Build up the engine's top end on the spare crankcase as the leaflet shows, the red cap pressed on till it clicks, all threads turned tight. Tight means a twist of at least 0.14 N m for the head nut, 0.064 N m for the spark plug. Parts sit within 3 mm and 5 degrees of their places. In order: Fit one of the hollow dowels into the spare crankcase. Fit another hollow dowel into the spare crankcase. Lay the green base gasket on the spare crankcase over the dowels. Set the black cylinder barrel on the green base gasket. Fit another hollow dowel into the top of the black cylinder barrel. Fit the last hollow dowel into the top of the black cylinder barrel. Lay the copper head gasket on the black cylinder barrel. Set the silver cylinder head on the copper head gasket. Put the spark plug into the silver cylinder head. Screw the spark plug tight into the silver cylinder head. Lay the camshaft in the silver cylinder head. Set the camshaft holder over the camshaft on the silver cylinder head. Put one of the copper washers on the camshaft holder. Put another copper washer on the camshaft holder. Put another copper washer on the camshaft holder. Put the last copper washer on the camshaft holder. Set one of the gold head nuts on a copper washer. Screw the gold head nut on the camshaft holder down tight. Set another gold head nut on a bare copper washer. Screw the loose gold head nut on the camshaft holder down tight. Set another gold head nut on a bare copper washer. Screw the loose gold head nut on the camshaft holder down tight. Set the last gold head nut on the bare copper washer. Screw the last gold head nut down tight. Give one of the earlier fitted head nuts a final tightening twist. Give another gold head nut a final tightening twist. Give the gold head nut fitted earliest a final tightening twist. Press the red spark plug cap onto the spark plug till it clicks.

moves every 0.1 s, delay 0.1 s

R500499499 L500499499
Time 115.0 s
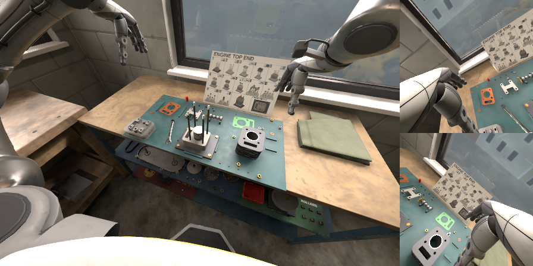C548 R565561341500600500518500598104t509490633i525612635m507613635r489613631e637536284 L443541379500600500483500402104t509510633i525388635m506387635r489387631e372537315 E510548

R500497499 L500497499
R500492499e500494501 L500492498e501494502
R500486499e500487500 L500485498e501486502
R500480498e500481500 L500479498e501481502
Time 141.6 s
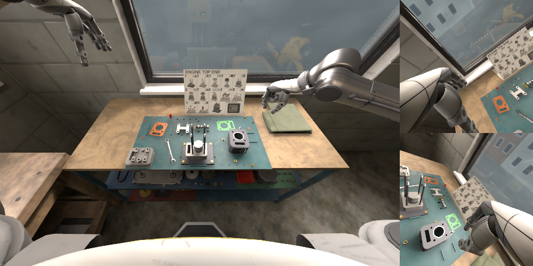C550 R573593363500600500443500582012t515531634i516571635m507547580r489544571e647552277 L418541367500600500500500400104t509510633i524387635m506391635r489388631e359537292 E500550

Li493500500m500556451r500564458
Lm501535457r501546444
Lm501512475r502517456
Lm501503492
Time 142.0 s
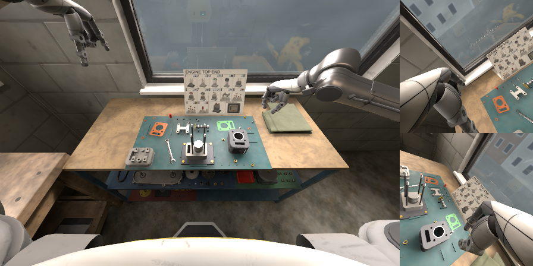C550 R573593363500600500443500582012t515531634i516571635m507547580r489544571e647552277 L418541367500600500500500400074t509510633i517388634m506452588r488456584e359537292 E500550

Lm500501494r501500494
Lr500500498
hold
hold
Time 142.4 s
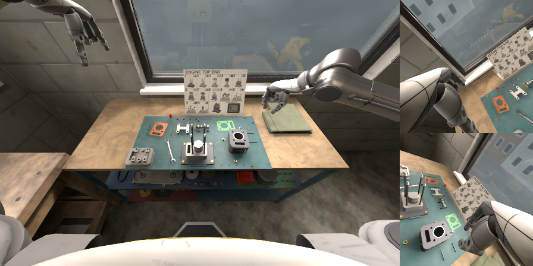C550 R573593363500600500443500582012t515531634i516571635m507547580r489544571e647552277 L418541367500600500500500400074t509510633i517388634m506453581r489457572e359537292 E500550

hold
L503506501500501499500t501495501i500508502
L507515505500502498500t501492501i499511502
L513528511500504497500t502489501i500513501
L518537515500505495500t502490500i500511500
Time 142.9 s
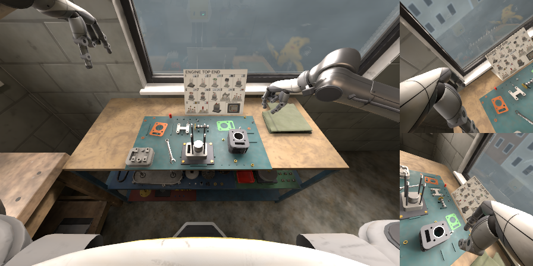C550 R573593363500600500443500582012t515531634i516571635m507547580r489544571e647552277 L420545369502600500498500400063t510504634i516397636m506453581r489457572e360541294 E500550

L521545518499506494500t502491500i500509500
L523549519499506494500t502491500i500509500
L524551520500507494500t502490500i500510500
L524551520500507493500t502490500i500510500
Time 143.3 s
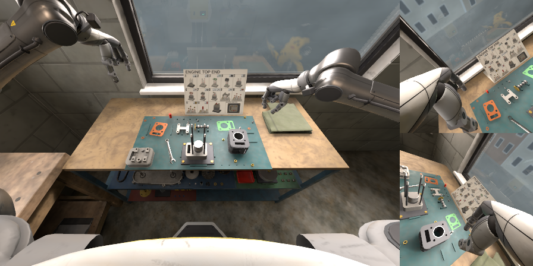C550 R573593363500600500443500582012t515531634i516571635m507547580r489544571e647552277 L430565377510599497489498401045t512492634i516409636m506453581r489457572e363554298 E500550

L524551520499507493500t502490500i500510500
L525552521499507493500t502491500i500510500
L525552521499506493500t502492500i500511500
L524551521499506494500t501493500i499507499
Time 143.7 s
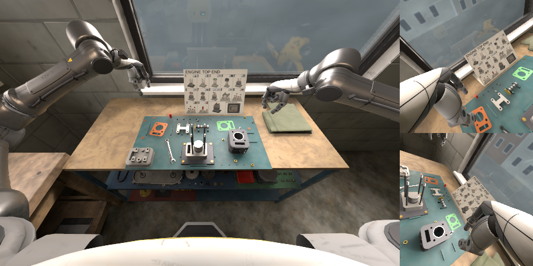C550 R573593363500600500443500582012t515531634i516571635m507547580r489544571e647552277 L441587386519598493478498402027t513480634i517421636m506453581r489457572e369569303 E500550

L524551521499507494500t501492500i499506499
L524552521499507494500t500499500i500505499
L525551521499506494500t501487497i503517496m500500497r500500497
L524551521499506494500t500499500i500501500m500499500r500500499
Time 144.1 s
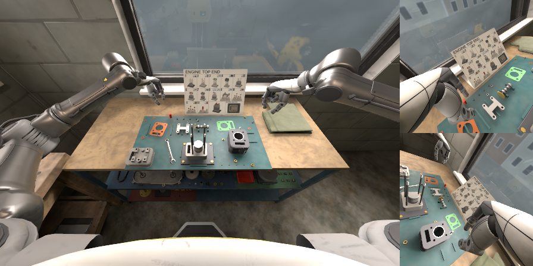C550 R573593363500600500443500582012t515531634i516571635m507547580r489544571e647552277 L452609395526596488468497405016t515474634i516429635m507453580r489457572e380582309 E500550

L524551521499507494500t500497500
L524552521498507494500t500494499i500503499m501500500r500499500
L524551522498506494500t500501501i499497501m500501500r500500501
L524550521498506494500t500498500i500501500
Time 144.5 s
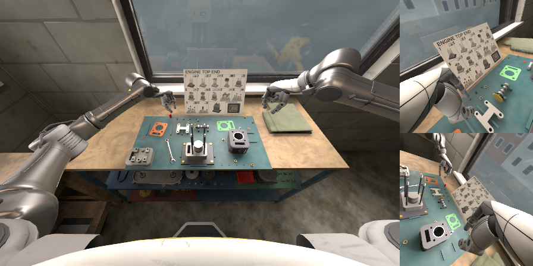C550 R573593363500600500443500582012t515531634i516571635m507547580r489544571e647552277 L463631405533592481458496410007t516467633i517435634m507453580r489456570e395591315 E500550

L523547520499506495500t499503501i499494502
L520541518499505496500
L515530513499503497500
L510519508500502498500
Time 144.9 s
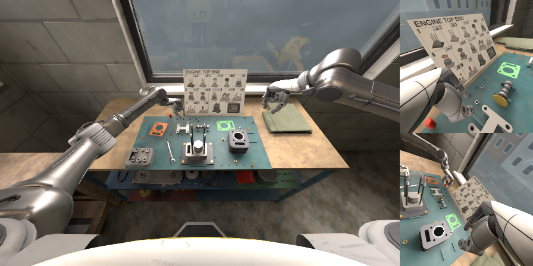C550 R573593363500600500443500582012t515531634i516571635m507547580r489544571e647552276 L472651413538589474450496414010t515469634i517431636m507453580r489457571e414594322 E500550

L504509503
L500502500
hold
L498499499500500500500
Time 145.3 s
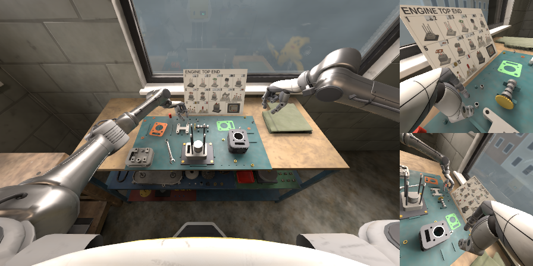C550 R573593362500600500443500582012t515531634i516571635m507547580r489544571e647552276 L474654414539588474448497414011t515469634i517430636m507453580r489457571e418594323 E500550

hold
L500498498
hold
hold
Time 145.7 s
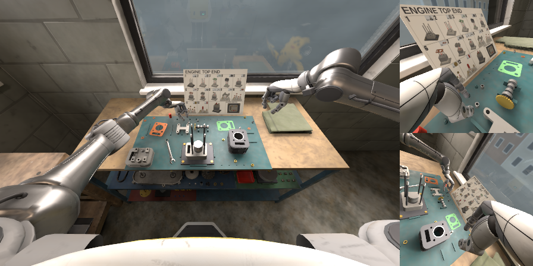C550 R573593363500600500443500582012t515531634i516571635m507547580r489544571e647552276 L474654414538588473448497414011t515469634i517430636m507453580r489457571e418594323 E500550

hold
hold
L499498498
L498498497
hold
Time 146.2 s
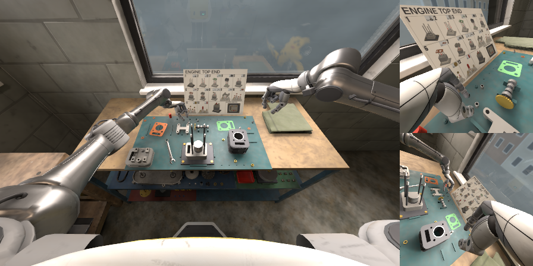C550 R573593363500600500443500582012t515531634i516571635m507547580r489544571e647552276 L474654414538588473448497414011t515469634i517430636m507453580r489457571e417594323 E500550

hold
L499498498
hold
L500499498
L503503496
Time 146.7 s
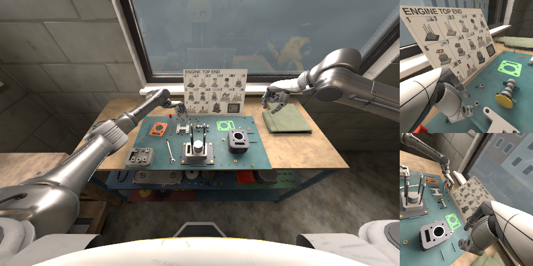C550 R573593363500600500443500582012t515531634i516571635m507547580r489544571e647552276 L474654414538588473448497414011t515469634i517430636m507453580r489457571e417594323 E500550

L506507494
L509512493
L510514493
L508513493500500499500
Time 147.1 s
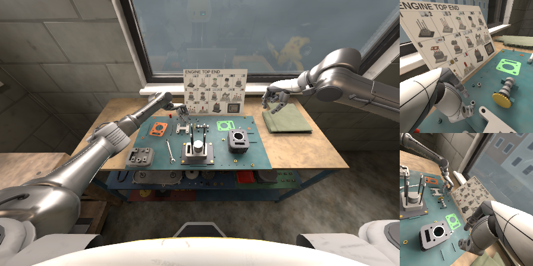C550 R573593363500600500443500582012t515531634i516571635m507547580r489544571e647552276 L478660412539588473448497415011t515469634i517430636m507453580r489457571e419597322 E500550

L505509494
hold
L499500498
Lt500499500i500501500
Lt501496500i500505500
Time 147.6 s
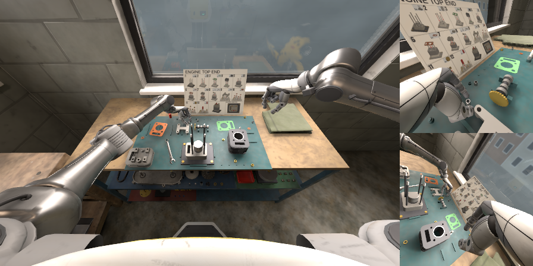C550 R573593363500600500443500582012t515531634i516571635m507547580r489544571e647552277 L479662411539588473448497414011t515469634i517431636m507453580r489457571e420598321 E500550

Lt501495500
Li500506500
Lt501496500i501506500
Lt501497500i501506500
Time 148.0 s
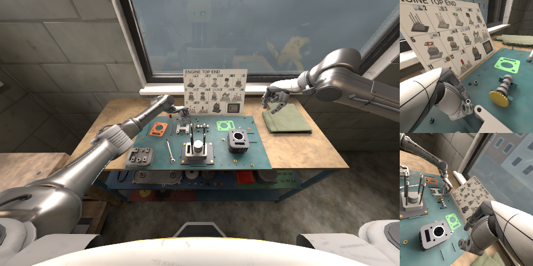C550 R573593363500600500443500582012t515531634i516571635m507547580r489544571e647552277 L479662411539588473448497414003t516464634i517436636m507453580r489457571e420598321 E500550

Lt501497500i501507499
Lt500499500i500504499
Lt501494498i501507497m500500498r500500498
Lt501491497i501509497m500500496r500500497
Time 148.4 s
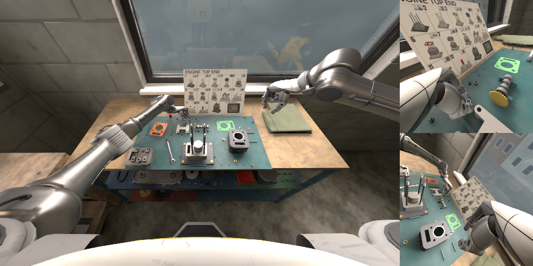C550 R573593363500600500443500582012t515531634i516571635m507547580r489544571e647552277 L479662411539588473448497414001t516463634i517439636m507453580r489457571e420598321 E500550

Lt501491497i501508497r500500497
Lt501492498m500500497r500500497
Lt501491498m500500497r500500497
Lt501494498i501506498m500500497r500500497
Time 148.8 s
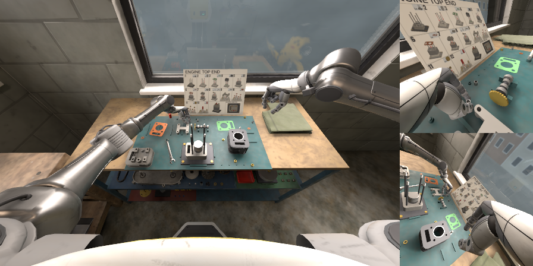C550 R573593363500600500443500582012t515531634i516571635m507547580r489544571e647552277 L479662411539588473448497414000t516463634i517440635m507453575r489457567e420598321 E500550

Lm500500497r500500497
Lt501495499i501505499m500500497r500499497
L499494498i500504499m500499498r500499499
L499487498m500499500r500499500
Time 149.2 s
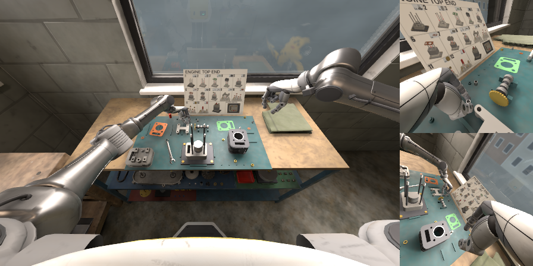C550 R573593363500600500443500582012t515531634i516571635m507547580r489544571e647552277 L479661411539588473448497414001t516463634i517440636m507453572r489456564e420598321 E500550

L502476494500498500500m500500501e484495499
L506468487500496500500r500500501
L511463477500493500500
L517461468500491500500t500494498i501506498
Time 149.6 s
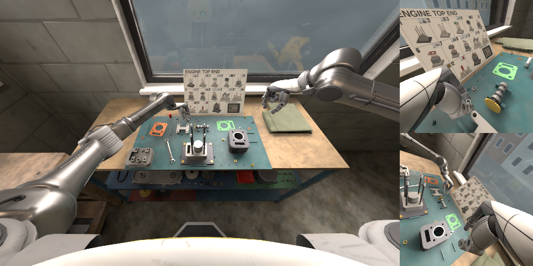C550 R573593362500600500443500582012t515531634i516571635m507547580r489544571e647552276 L482649407540588476454497411001t516463634i517439636m507453573r489456565e408598318 E500550

L521461462500489499500t500493498i501507498r500499500
L522461461500489499500t500492498i501508498m500500499r500499499
L522461462499489499500t501491497i502509497m500499498r500499498
L522460463499488499500t501491498m500500497r500499497
